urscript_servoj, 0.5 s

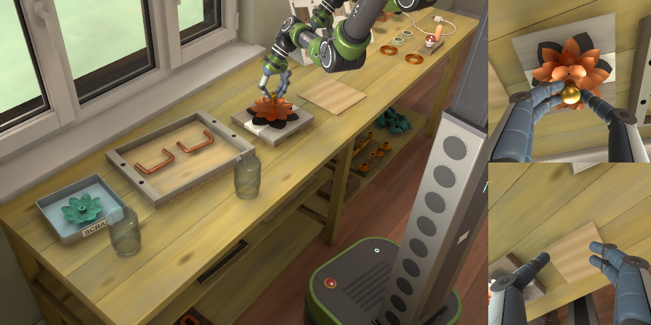R joints 6 34 47 41 -75 93, 675 -211 169, 0 0 -100, -31 -95 0, 59, tips 0 -39 145, 12 38 147, -12 37 147. L joints -21 22 60 -38 -91 -77, 567 108 129, -1 -1 -100, 17 98 -1, 22, tips 0 23 145, 12 -16 146, -12 -17 146. Torso joints 793. Base. Camera -541 1098 1059, 60 -47 -64, -61 -79 1
servoj([0.1000, 0.5954, 0.8166, 0.7086, -1.3128, 1.6315]) # right
rq_move(135) # right
set_thumb([0.000, -0.039, 0.145]) # right
set_index([0.012, 0.038, 0.147]) # right
set_middle([-0.012, 0.037, 0.147]) # right
servoj([-0.3635, 0.3783, 1.0517, -0.6717, -1.5863, -1.3392]) # left
rq_move(210) # left
set_thumb([0.000, 0.023, 0.145]) # left
set_index([0.012, -0.016, 0.146]) # left
set_middle([-0.012, -0.017, 0.146]) # left
set_torso([0.793])
set_base([0.000, 0.000, 0.0000])

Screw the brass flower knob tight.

servoj([0.1000, 0.5975, 0.8123, 0.7089, -1.3114, 1.6301]) # right
rq_move(134) # right
set_middle([-0.012, 0.038, 0.147]) # right
servoj([-0.2871, 0.1520, 1.3672, -0.3583, -0.9045, -2.5622]) # left
rq_move(240) # left
set_thumb([0.000, 0.019, 0.144]) # left
set_index([0.012, -0.014, 0.145]) # left
set_middle([-0.012, -0.014, 0.146]) # left
set_base([0.000, 0.000, 0.0001])
